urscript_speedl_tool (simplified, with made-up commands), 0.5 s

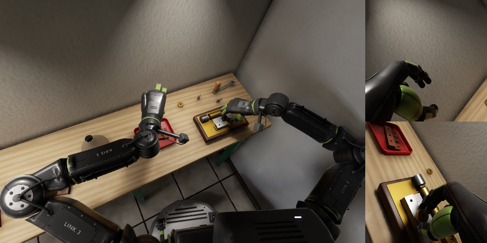R 276 710 413, -2 100 2, -86 -3 50, 20, tips 15 29 125, 24 64 126, 6 64 126, -10 40 61, -21 40 55. L -21 588 409, 1 76 65, -7 65 -76, 42, tips 15 -19 124, 24 -75 126, 6 -75 125, -10 -40 66, -22 -39 59. Base. Camera 799, 9 87 48, 99 -10 0

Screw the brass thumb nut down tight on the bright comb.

right: speedl(in_tool([0.000, -0.002, 0.000, -0.01, -0.04, 1.58]), a=5)
right: rq_move(240)
right: set_thumb([0.001, 0.006, -0.002])
right: set_index([-0.002, -0.003, -0.002])
right: set_middle([0.000, 0.000, 0.000])
right: set_ring([0.000, 0.000, -0.005])
right: set_little([-0.001, 0.003, -0.005])
left: speedl(in_tool([-0.001, 0.000, 0.001, 0.00, 0.00, 0.00]), a=5)
left: rq_move(143)
left: set_thumb([0.000, 0.000, 0.000])
left: set_index([0.000, 0.000, 0.000])
left: set_middle([0.000, 0.000, 0.000])
left: set_ring([0.000, 0.000, 0.000])
left: set_little([0.000, 0.000, 0.000])
set_base([0.000, 0.000, 0.000])
